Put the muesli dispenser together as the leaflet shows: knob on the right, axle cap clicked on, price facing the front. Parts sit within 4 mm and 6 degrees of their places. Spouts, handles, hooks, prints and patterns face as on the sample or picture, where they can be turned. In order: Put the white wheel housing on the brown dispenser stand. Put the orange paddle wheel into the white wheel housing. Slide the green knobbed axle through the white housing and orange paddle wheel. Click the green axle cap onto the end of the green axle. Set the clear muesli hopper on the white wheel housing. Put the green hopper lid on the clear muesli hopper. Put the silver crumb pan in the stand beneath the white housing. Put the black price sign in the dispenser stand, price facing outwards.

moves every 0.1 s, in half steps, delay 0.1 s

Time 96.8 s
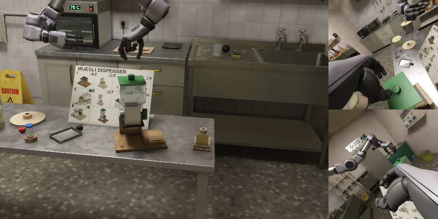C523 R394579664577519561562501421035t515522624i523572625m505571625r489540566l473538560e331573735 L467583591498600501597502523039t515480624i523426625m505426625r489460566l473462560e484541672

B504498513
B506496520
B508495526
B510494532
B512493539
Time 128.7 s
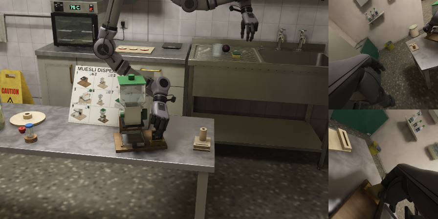C523 R496669586471595485533495406003t515538624i521557626m505555625r488543556l472540551e432583628 L615583718499600498480502598074t515498625i525408626m505408626r489460566l473462560e535541738

R500500500i501507500m500508500r500499505 Lt500510498m500490499
Rr500499505l500499504 Lt500507498i501494498m500493499
Rr500499505l500499504 Lm500496500
Rt500499501r500499505l500499504
Rl500499503
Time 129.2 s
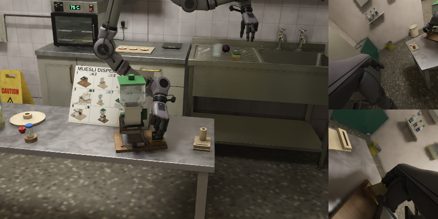C523 R496669586471595485533495406020t515530624i522565625m505564625r489540563l473538557e432583628 L615583718499600498480502598096t515512623i526398626m505394625r489460566l473462560e535541738

hold
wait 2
R503492500
R507478502
R511466507
R514454507
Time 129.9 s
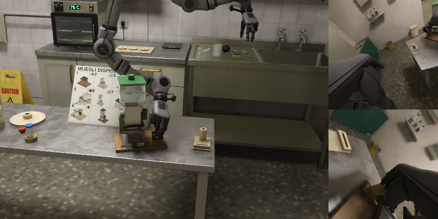C523 R496668586471595485533495406020t515529625i522565625m505564625r489540566l473538559e431582629 L615583718499600498480502598096t515512623i525399626m505394625r489460566l473462560e535541738

R524446507t500497500i500503500m500503500
R539438504t500494500i501506500m500507500
R554436500t500491500i501509500m500509500
R565442491501500502500t500489500i501510500m500510500
R568448485t500489500i501511500m500511500
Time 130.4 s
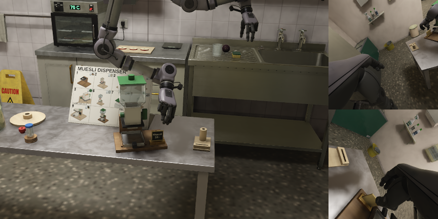C523 R505652588471595485533495406032t515523625i523571625m505571625r489540566l473538559e433583630 L615583718499600498480502598096t515512623i525399626m505394625r489460566l473462560e535541738

R563454485t500489500i501511500m500511500
R551462489t500489500i501511500m500511500
R535474492t500489500i501511500m500511500
R520484496t500489500i501510500m500511500
R509492498t500489500i501510500m500511500
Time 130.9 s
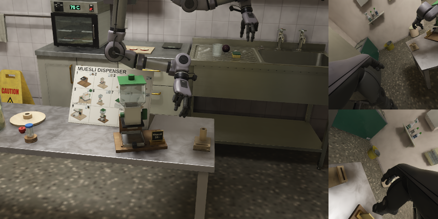C523 R520640585471595486533496406067t515506625i524588626m505588625r489540566l473538559e445586626 L615583718499600498480502598096t515512623i525399626m505394625r489460566l473462560e535541738

Rt500489499m500511500
Rt500490498i501507500m500510500
Rt500493499i500505500m500507500
Ri501506499
hold
